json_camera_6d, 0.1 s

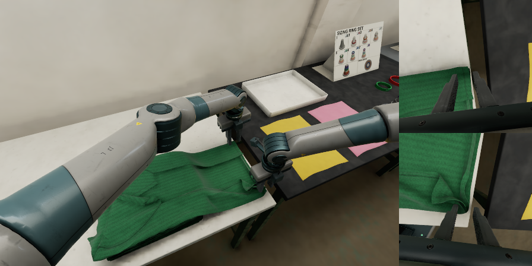R 250 202 749, 13 62 77, 92 -37 15, 35. L 158 33 900, 13 62 77, 92 -37 15, 35. Base. Head 0 48. Camera 736, 0 -67 -75
{"right": {"position": [0.250, 0.202, 0.749], "rotation": [-0.377, -0.691, 0.616, 0.918, -0.369, 0.148], "gripper": 0.035}, "left": {"position": [0.158, 0.033, 0.900], "rotation": [-0.380, -0.686, 0.620, 0.916, -0.374, 0.146], "gripper": 0.035}, "base": [0.000, 0.000, 0.000], "head": [0.001, 0.838]}

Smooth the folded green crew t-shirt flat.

{"right": {"position": [0.251, 0.200, 0.747], "rotation": [-0.377, -0.689, 0.619, 0.917, -0.374, 0.143], "gripper": 0.035}, "left": {"position": [0.158, 0.031, 0.898], "rotation": [-0.380, -0.687, 0.619, 0.916, -0.374, 0.146], "gripper": 0.035}, "base": [0.000, 0.000, 0.000], "head": [0.000, 0.838]}
